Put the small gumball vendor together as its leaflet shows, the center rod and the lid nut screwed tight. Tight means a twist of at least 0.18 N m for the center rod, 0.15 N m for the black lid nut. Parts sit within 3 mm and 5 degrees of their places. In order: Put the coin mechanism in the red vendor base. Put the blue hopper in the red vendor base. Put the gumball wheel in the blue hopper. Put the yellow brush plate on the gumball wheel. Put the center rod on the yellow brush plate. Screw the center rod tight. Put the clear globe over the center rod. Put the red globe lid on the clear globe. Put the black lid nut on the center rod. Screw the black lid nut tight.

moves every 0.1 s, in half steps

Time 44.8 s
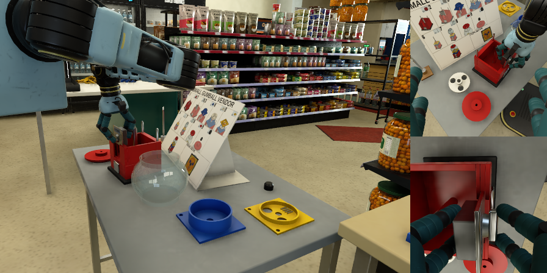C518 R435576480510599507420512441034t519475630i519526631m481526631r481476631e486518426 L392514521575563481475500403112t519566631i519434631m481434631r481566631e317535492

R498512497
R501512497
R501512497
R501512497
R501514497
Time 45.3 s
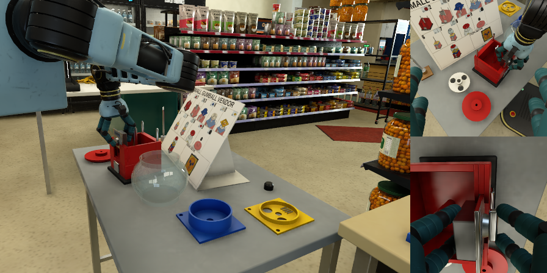C518 R434579480510599507420512441034t519475630i519526631m481526631r481476631e486519425 L392514521575563481475500403112t519566631i519434631m481434631r481566631e317535492

R501514497
R501514497
R499512496
R499512496
R501512497t500516495
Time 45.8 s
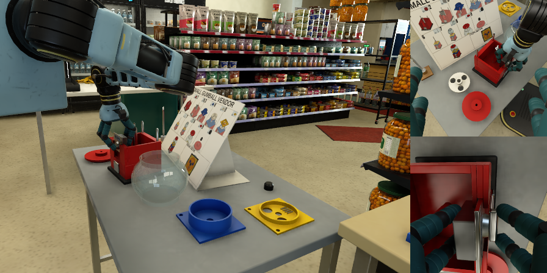C518 R434582480510599507420512441034t519475630i519526631m481526631r481476631e486520425 L392514521575563481475500403112t519566631i519434631m481434631r481566631e317535492

R501512497
R501512497
R499512498
R499514498
R501514497
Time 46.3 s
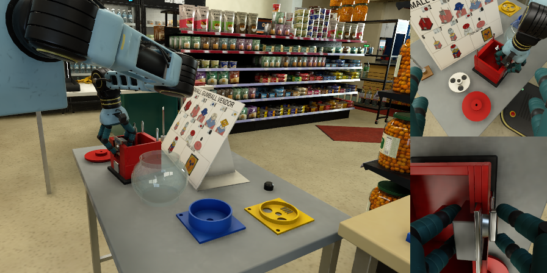C518 R434585480510599507420512441034t519475630i519526631m481526631r481476631e485521425 L392514521575563481475500403112t519566631i519434631m481434631r481566631e317535492

R501514497
R501512497
R501512497
R501512497
R501514497
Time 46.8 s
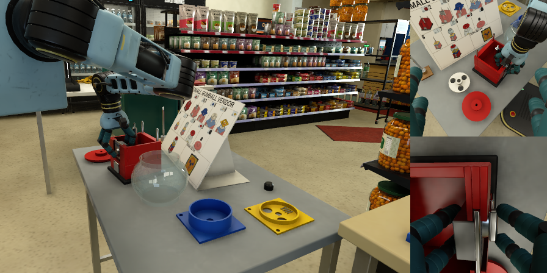C518 R435588480510599507420512441034t519475630i519526631m481526631r481476631e485523425 L392514521575563481475500403112t519566631i519434631m481434631r481566631e317535492

R501510497
R501508497
R501498497
hold
hold
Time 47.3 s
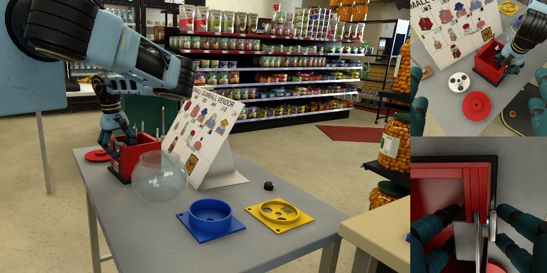C518 R434589480510599507420512441034t519475630i519526631m481526631r481476631e485523425 L392514521575563481475500403112t519566631i519434631m481434631r481566631e317535492

hold
hold
hold
R499484498
R499468498
R499454498
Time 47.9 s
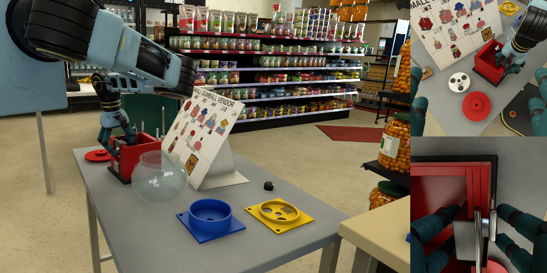C518 R435586480510599507420512441034t519475630i519526631m481526631r481476631e485522425 L392514521575563481475500403112t519566631i519434631m481434631r481566631e317535492

R501450497
R499450496
R501450497
R498450497
R499452498
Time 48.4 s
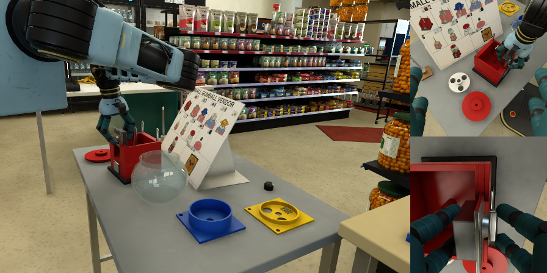C518 R434576480510599507420512441034t519475630i519526631m481526631r481476631e486518425 L392514521575563481475500403112t519566631i519434631m481434631r481566631e317535492

R501466497
R501480497
hold
hold
hold
R498498501494500512500
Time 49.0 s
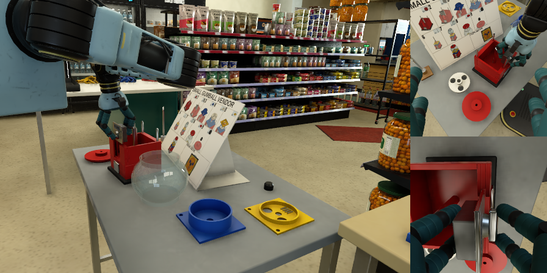C518 R435573480510599507420512441034t519475630i519526631m481526631r481476631e487516426 L392514521575563481475500403112t519566631i519434631m481434631r481566631e317535492

R498498504489500520500
R498498504489502520500
R498498501
hold
hold
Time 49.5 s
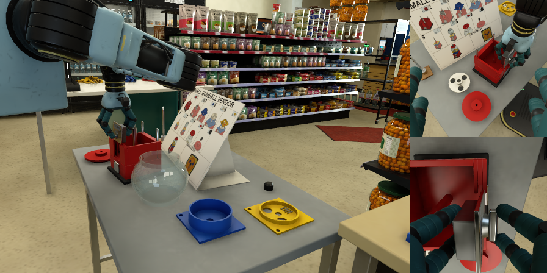C518 R434573481500600501419501441034t519475630i519526631m481526631r481476631e487518425 L392514521575563481475500403112t519566631i519434631m481434631r481566631e317535492

hold
hold
R501500497499498498500
R502502496
R502506496496498498500
R501508497
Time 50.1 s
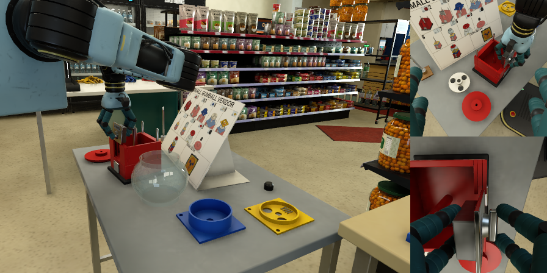C518 R434574481501600501420501441034t519475630i519526631m481526631r481476631e487518425 L392514521575563481475500403112t519566631i519434631m481434631r481566631e317535492

R501512497
R501514497
R501498497
hold
hold
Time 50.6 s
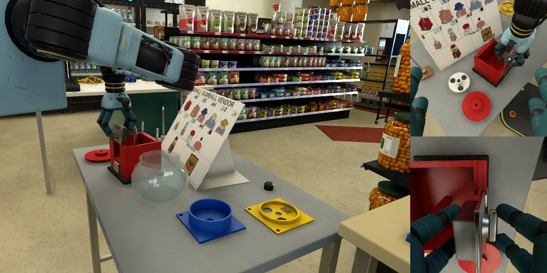C518 R434574481501600500420501440034t519475630i519526631m481526631r481476631e486518426 L392514521575563481475500403112t519566631i519434631m481434631r481566631e317535492

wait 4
R501500497
R501502497
hold
R501504497
hold
hold
R499500498
R501498497
hold
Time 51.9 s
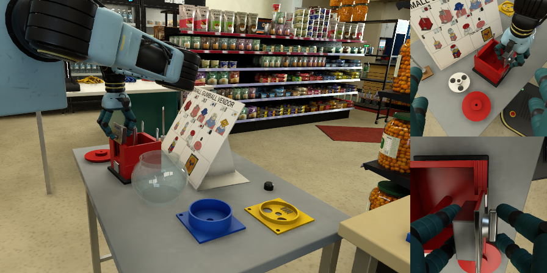C518 R434574481501600500420501440034t519475630i519526631m481526631r481476631e486518426 L392514521575563481475500403112t519566631i519434631m481434631r481566631e317535492

R503498498
R502498496
hold
R499500496
R499502496
R498504497
hold
R499502496
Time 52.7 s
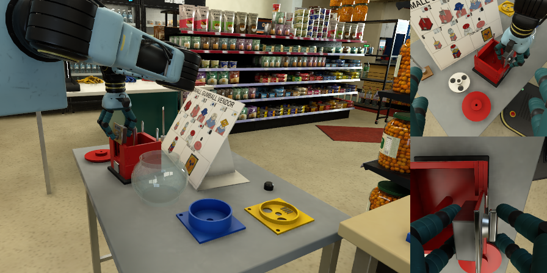C518 R434574481501600500420501440034t519475630i519526631m481526631r481476631e486518426 L392514521575563481475500403112t519566631i519434631m481434631r481566631e317535492

hold
R495498496
R495500496
R495498496
R496498498
R497498499
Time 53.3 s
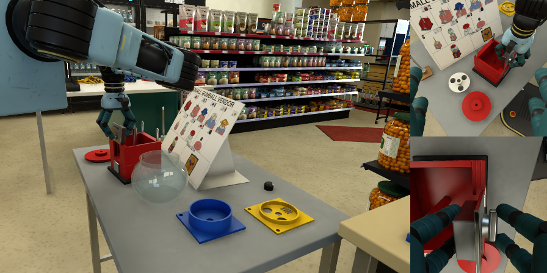C518 R434574481501600500420501440034t519475630i519526631m481526631r481476631e486518426 L392514521575563481475500403112t519566631i519434631m481434631r481566631e317535492

R500500500
R503502501
hold
R503502498
R503504498
R503502498t500515496i500472489r500525490
R503500501
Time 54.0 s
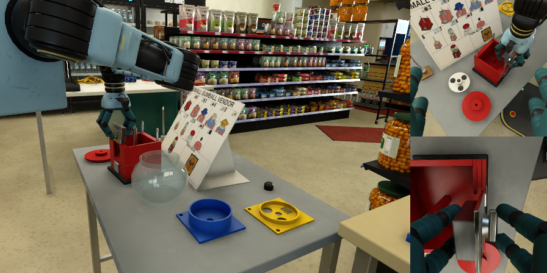C518 R434574481501600500420501440034t519475630i519526631m481526631r481476631e486518426 L392514521575563481475500403112t519566631i519434631m481434631r481566631e317535492

R504500502
R504498499
R506496498
R503498498
R501496497
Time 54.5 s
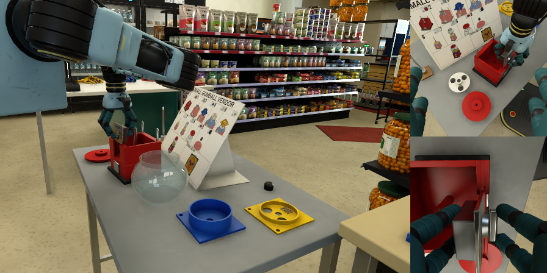C518 R435574482501600500420501440034t519475631i519526631m481526631r481476631e486518426 L392514521575563481475500403112t519566631i519434631m481434631r481566631e317535492

R498496494
R500496493
R501500494
R501504497
R501506497
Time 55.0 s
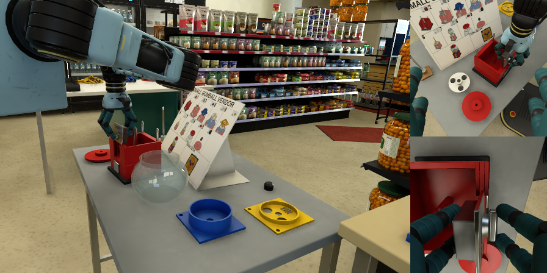C518 R435574481501600500420501440034t519475631i519526631m481526631r481476631e487518426 L392514521575563481475500403112t519566631i519434631m481434631r481566631e317535492

R501506497
R501506497
R499506498
R499506498
R498504497499500498500
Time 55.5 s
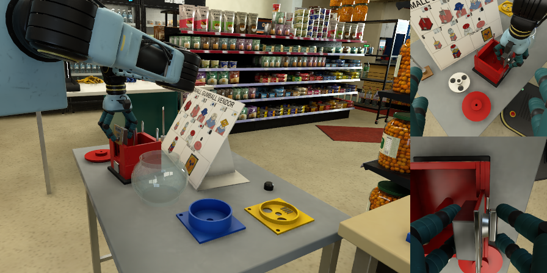C518 R435575481501600499420501440034t519475631i519526631m481526631r481476631e486518425 L392514521575563481475500403112t519566631i519434631m481434631r481566631e317535492

R498504497
R499506498498500497500
R501506497
R501506497498500497500
R501504497
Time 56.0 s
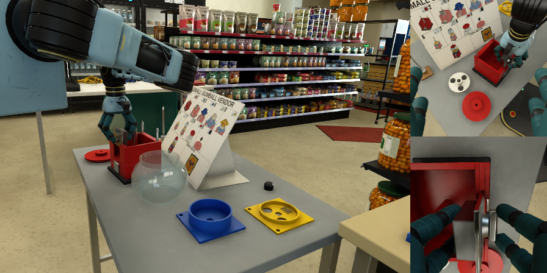C518 R435577481503600498420501440034t519475631i519526631m481526631r481475631e485519426 L392514521575563481475500403112t519566631i519434631m481434631r481566631e317535492

R501504497498500497500
R501504497
R501506497496500498500
R501506497
R501506497
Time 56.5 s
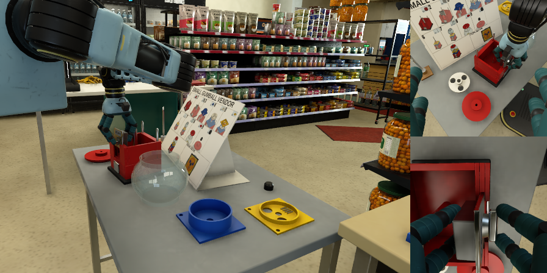C518 R435578481505600496420501440034t519475631i519526631m481526631r481476631e484519427 L392514521575563481475500403112t519566631i519434631m481434631r481566631e317535492

R501506497499502498500
R501506497
R501506497
R501504497499500498500
R501504497
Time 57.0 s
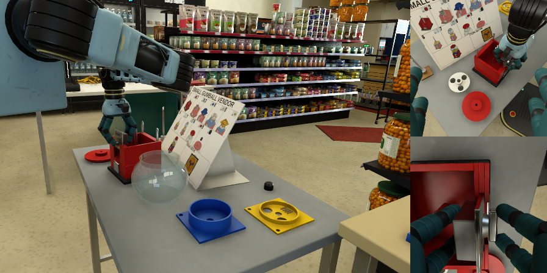C518 R435579481505600496419502441034t519475631i519526631m481526631r481476630e484519427 L392514521575563481475500403112t519566631i519434631m481434631r481566631e317535492

R502504496502498499500
R502504496
R502504496504498499500
R501504497505500497500
R501504497505500497500
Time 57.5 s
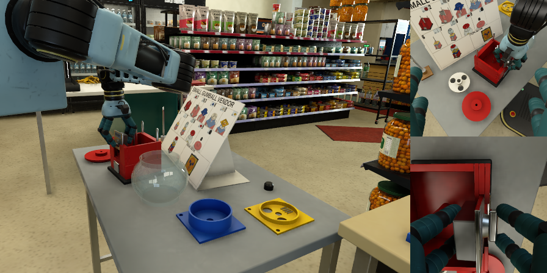C518 R435580481506600498420504440034t519475631i519526631m481526631r481476630e484519427 L392514521575563481475500403112t519566631i519434631m481434631r481566631e317535492

R501504497505500497500
R502502499505500497500
R501502497503502498500
hold
R501502497501502497500
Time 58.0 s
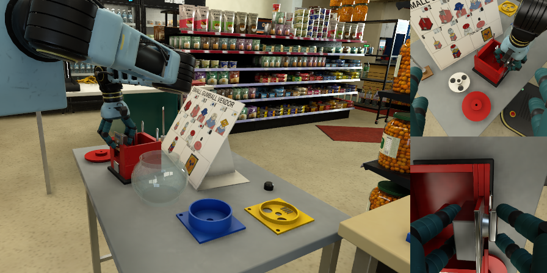C518 R435581481509600500420507441034t519475631i519526631m481526631r481476630e484520427 L392514521575563481475500403112t519566631i519434631m481434631r481566631e317535492

R502502499
R501502497
R501502497499500498500
R501504497499498498500
hold
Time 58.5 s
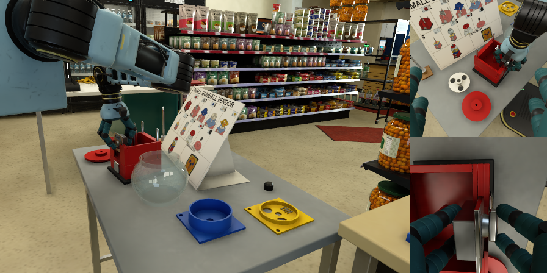C518 R435582481510600500420508441034t519475631i519526631m481526631r481476630e483520427 L392514521575563481475500403112t519566631i519434631m481434631r481566631e317535492

R501502497499496498500
R501502497
hold
R501502497
R501502497499500498500
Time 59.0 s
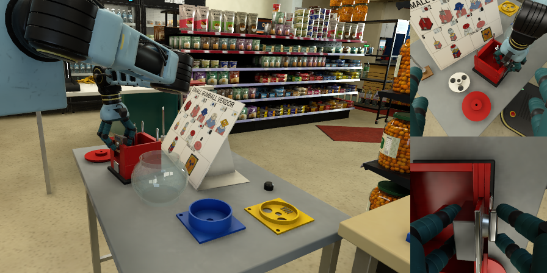C518 R434583481511599499421508440034t519475631i519526631m481526631r481476630e483520427 L392514521575563481475500403112t519566631i519434631m481434631r481566631e317535492

R501502497499502498500
R501502497498502497500
R501504497
R501504497499502498500
hold
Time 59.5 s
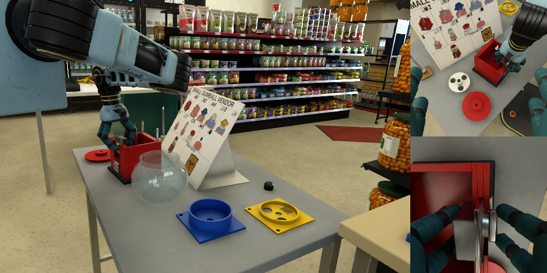C518 R434583481512599498420508440034t519475631i519526631m481526631r481476630e482520428 L392514521575563481475500403112t519566631i519434631m481434631r481566631e317535492

R501502497
R501502497500502500500
R501504497
R503504498503500501500
hold
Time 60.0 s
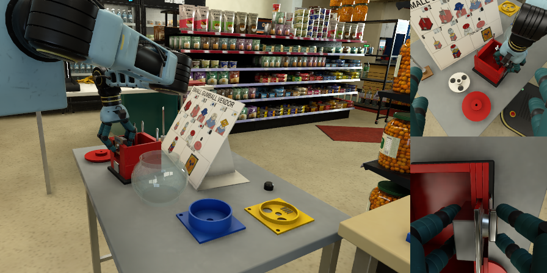C518 R434584481512599498419508441034t519475631i519526631m481526631r481476630e482520428 L392514521575563481475500403112t519566631i519434631m481434631r481566631e317535492

R503502498
R501502497503498501500
R501504497
R501502497503498501500
R501502497
